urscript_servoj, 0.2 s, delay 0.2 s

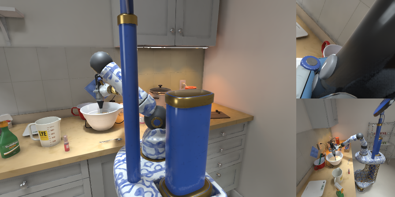R joints -65 42 -71 122 -33 -69 144, 638 201 265, 82 55 -14, 55 -83 0, 4, tips 0 -4 142, 12 12 142, -6 7 137. Torso joints 581. Base. Camera -542 294 497, 89 -38 -25, -39 -92 -1
servoj([-1.1393, 0.7404, -1.2315, 2.1369, -0.5697, -1.1982, 2.5178])
rq_move(248)
set_thumb([0.000, -0.004, 0.142])
set_index([0.012, 0.012, 0.142])
set_middle([-0.006, 0.007, 0.137])
set_torso([0.581])
set_base([0.000, 0.000, 0.0000])

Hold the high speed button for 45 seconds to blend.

servoj([-1.1517, 0.7291, -1.2410, 2.1390, -0.5861, -1.1821, 2.5242])
rq_move(255)
set_thumb([0.000, 0.009, 0.136])
set_index([0.008, 0.004, 0.139])
set_middle([0.002, -0.003, 0.130])
set_base([0.000, 0.000, 0.0001])
